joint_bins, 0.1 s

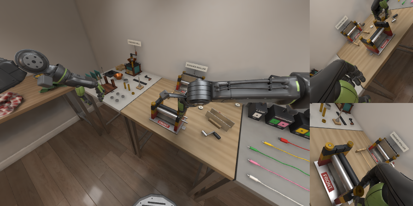R joints 110 34 -108 118 63 -73 90, 476 -88 162, 0 0 -100, 100 0 0, 10, tips 15 29 124, 15 64 125, 6 45 63, -10 43 56, -22 42 50. L joints 107 75 -92 104 111 -68 -21, 451 307 231, -1 0 -100, -64 77 0, 30, tips 15 -24 125, 21 -69 126, 4 -69 126, -13 -69 122, -27 -71 109. Torso joints 435. Base. Camera 107 8 550, 74 6 -67, 8 -100 0

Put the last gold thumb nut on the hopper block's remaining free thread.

128 128 128 128 128 128 128 0 128 128 128 128 128 128 128 128 128 128 128 128 128 128 128 128 128 128 128 128 128 128 79 128 128 128 128 128 128 128 128 128 128 128 128 128 128 128 128 128 128 128
